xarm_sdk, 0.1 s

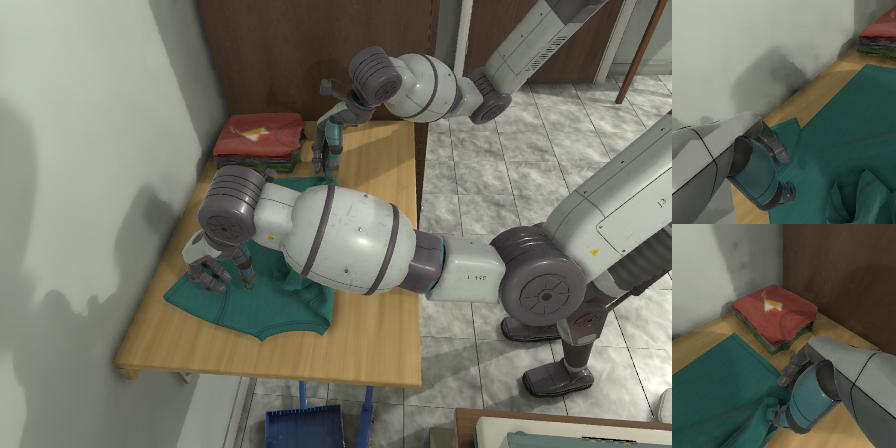R 694 -120 838, 29 42 -86, 31 -89 -34, 35, tips 22 31 154, 30 85 155, 5 87 155. L 884 175 838, -17 3 -98, -92 35 17, 34, tips 21 -31 153, 30 -85 155, 6 -85 155. Base. Camera 690 684 1491, -1 -69 -72, -99 8 -7
right.set_servo_cartesian([694.0, -120.3, 837.6, -158.7, -22.6, 10.5])
right.set_gripper_position(247)
right.move_thumb(21.6, 31.1, 153.7)
right.move_index(29.9, 85.3, 154.7)
right.move_middle(5.5, 86.7, 154.7)
left.set_servo_cartesian([884.0, 174.9, 838.1, 169.9, -1.8, -110.4])
left.set_gripper_position(242)
left.move_thumb(20.9, -30.9, 153.5)
left.move_index(29.8, -85.2, 154.7)
left.move_middle(5.6, -85.2, 154.7)
base.move(0.0, 0.0, 0.0)

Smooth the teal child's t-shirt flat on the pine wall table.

right.set_servo_cartesian([685.6, -118.9, 853.3, -163.5, -23.7, 17.4])
right.set_gripper_position(244)
right.move_thumb(21.7, 31.0, 153.8)
right.move_index(29.9, 84.8, 155.0)
right.move_middle(5.4, 86.3, 154.6)
left.set_servo_cartesian([887.1, 173.8, 856.9, 173.1, -1.3, -110.5])
left.set_gripper_position(243)
left.move_thumb(21.0, -30.6, 153.5)
left.move_index(29.7, -84.8, 154.7)
left.move_middle(5.7, -85.3, 154.7)
base.move(0.0, 0.1, 0.0)
